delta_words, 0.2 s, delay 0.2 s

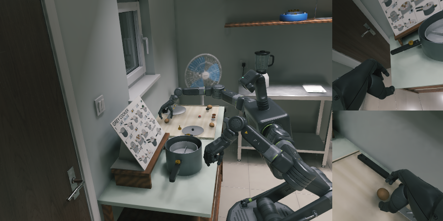R -59 851 1936, -1 98 -18, -100 0 8, 60, tips 15 9 124, 23 84 126, 6 84 125, -10 40 66, -21 40 60. L 168 708 1049, 0 100 0, 99 0 11, 19, tips 15 -23 125, 15 -70 125, 6 -43 75, -10 -40 66, -22 -39 60. Base. Camera 911, -3 38 92, 100 7 0

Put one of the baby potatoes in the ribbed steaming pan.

R down 11 away 1 cw 1t500500500i500500500m500499500r500500500l500500500 L right 0 tipaway 0 open 1t500500500i500500501m500500500r500500501l500499500 B500500500
